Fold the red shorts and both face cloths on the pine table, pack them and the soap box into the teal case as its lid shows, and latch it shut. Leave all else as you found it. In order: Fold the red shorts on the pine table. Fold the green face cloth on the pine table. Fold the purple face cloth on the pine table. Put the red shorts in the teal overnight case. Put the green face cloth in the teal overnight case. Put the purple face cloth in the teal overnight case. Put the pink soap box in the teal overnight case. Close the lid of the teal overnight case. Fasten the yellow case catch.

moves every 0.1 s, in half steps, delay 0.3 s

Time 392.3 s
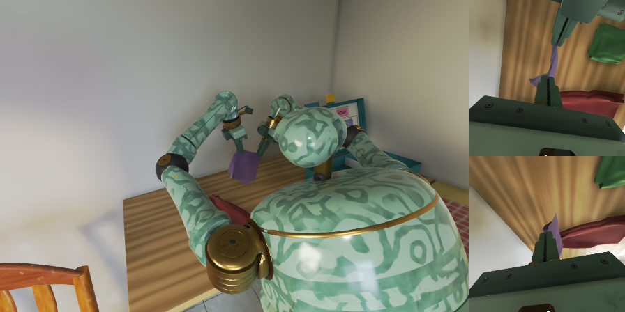C523 R519593469454589498539518409002e607577456 L500585460518595527541518410003e450567396

R496508463483496510500 L502490466488500500500
R495508465485496509500e503540501 L502490468488500500500
R496506467486498508500 L502492468490500499500
R497506469486498508500 L501492471492500498500
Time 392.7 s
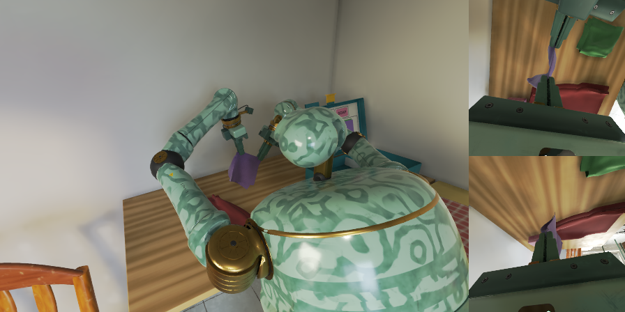C523 R518595460447584486539510409002e609584456 L500584452518596519542510410003e448563393

R497506472488498507500 L500492474492500498500
R497506476490498506500 L501494478493500500500
R499504487 L502494487496500500500
hold
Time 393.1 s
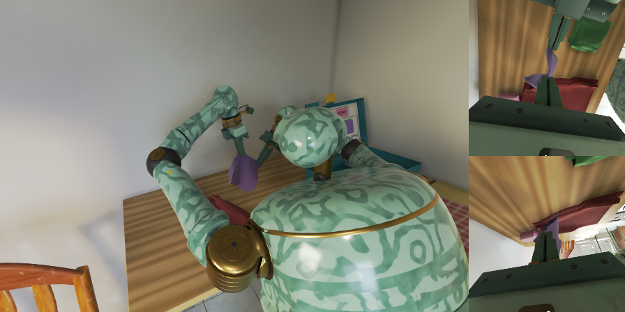C523 R517596453441577476541503409002e610592456 L501583446519597512542503409003e447560391

R502500499 L499496498
hold
hold
hold
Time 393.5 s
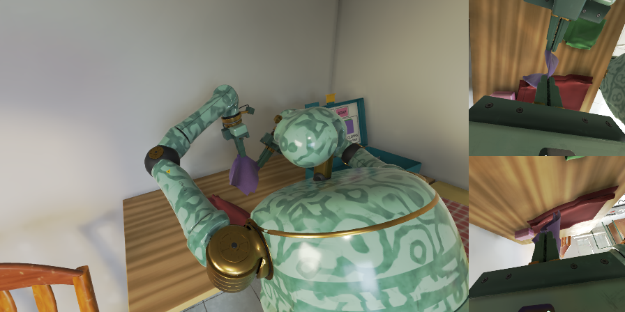C523 R516597450439574472542500409002e610595456 L501582443519598508542500409003e446559390

hold
hold
R502502499499500498518
hold
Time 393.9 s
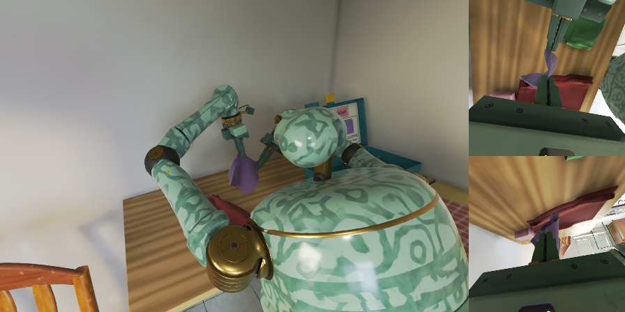C523 R517596450439574472542500409002e610595456 L501583443519598508542500409003e446559390

hold
hold
R503498501500500500510
R507498503
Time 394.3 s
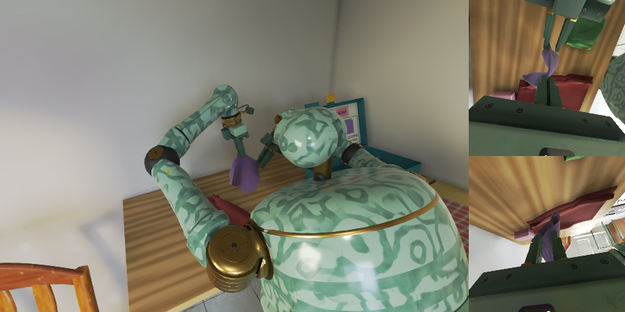C523 R517597450439574472542499409018e610595456 L501582443519598508542500409003e446559390

R509496504501500502510
R512496504
R515496505502500499510
R514496503
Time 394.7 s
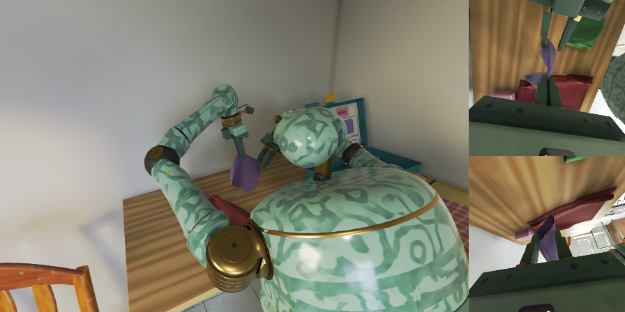C523 R517597451439574472542499409030e611595456 L501582443519598509542500409003e446559390

R511496503
R506498501
hold
hold
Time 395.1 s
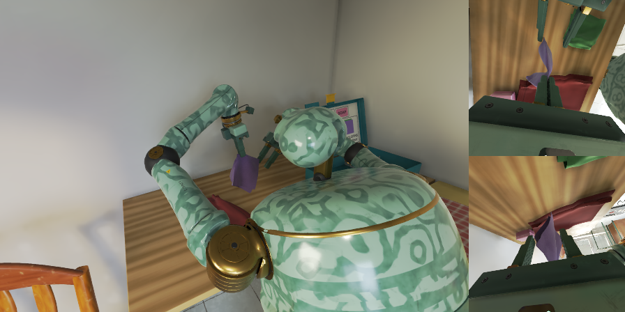C523 R520596452439574472542500409050e613594456 L501582443519598509542500409003e446559390

hold
hold
hold
hold
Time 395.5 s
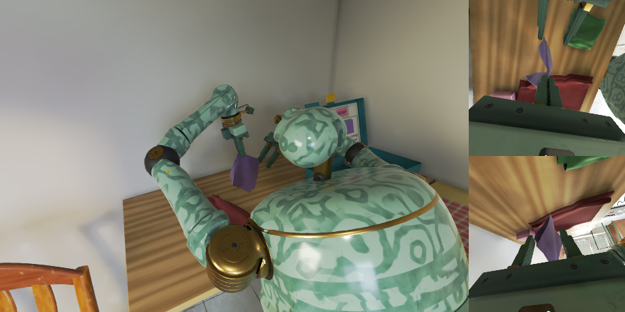C523 R521596452439575472542500409050e614594456 L501582443519598509542500409003e446559390

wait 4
R507496493497500507500 L501486490504500500500
R514494489492500514500 L502472480507500500500
R520492483492500517500 L503462475509500499500
R522490482491500520503 L503460475511500498500
R523490484490500522500 L500458474512502497500
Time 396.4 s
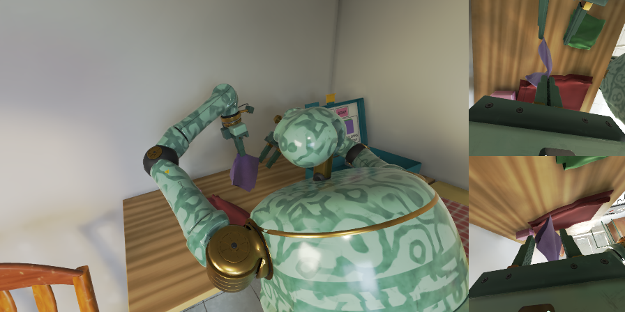C523 R521596452438573472542500409050e615595455 L501581443519598510542501409003e446559389

R523490484490498522500 L501456471512502497500
R523490481490498522500 L503456470511500498500e491486482
R523490481489500523500 L503456470511500498500e493484481
R525490483488500522500 L501458471511502498500
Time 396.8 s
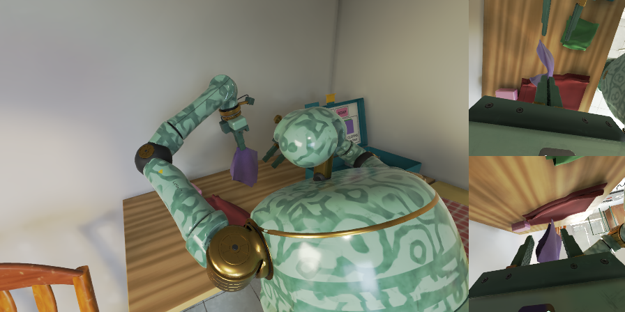C523 R526594448427559467541500409053e622603453 L501572437521596519541509409003e443555384

R523492484489500521500 L502458473511502498500
R503498501500500500500 L503516512496500500500
R503498501
hold
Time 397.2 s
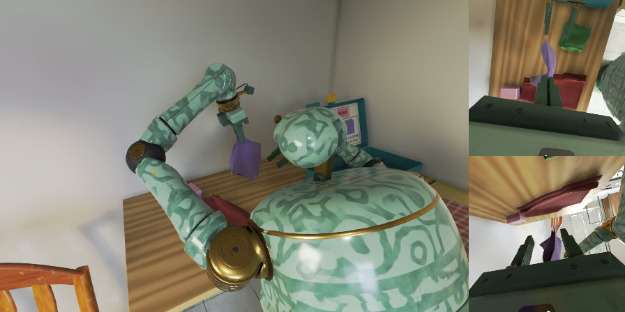C523 R530592446421549464542501409053e628610449 L501562430522594527541516410003e441551379

hold
hold
Re506492501
Re512484500
